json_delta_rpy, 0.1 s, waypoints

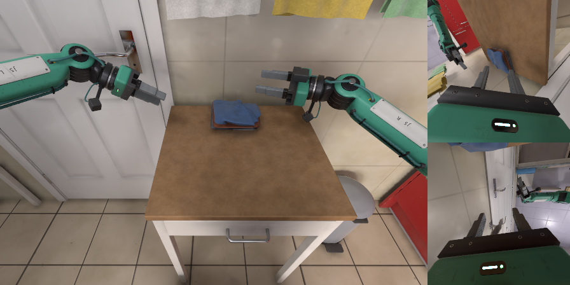R 677 -139 1006, 36 93 -5, -93 35 -13, 62. L 660 163 960, 11 -82 -56, 51 53 -68, 44. Base. Head 0 45. Camera 137 0 1304, 70 0 -71, 0 -100 0

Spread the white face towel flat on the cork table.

{"right": {"position": {"x": -6.0, "y": 0.0, "z": 4.0}, "rotation": {"roll": 3.5, "pitch": 8.6, "yaw": -0.2}, "grip": 0.49}, "left": {"position": {"x": -2.0, "y": 0.0, "z": 10.0}, "rotation": {"roll": -2.3, "pitch": 5.1, "yaw": 3.9}}, "base": {"forward": 0.0, "left": 0.2, "turn_left": 0.0}, "head": {"pan": 0.2, "tilt": -0.3}}
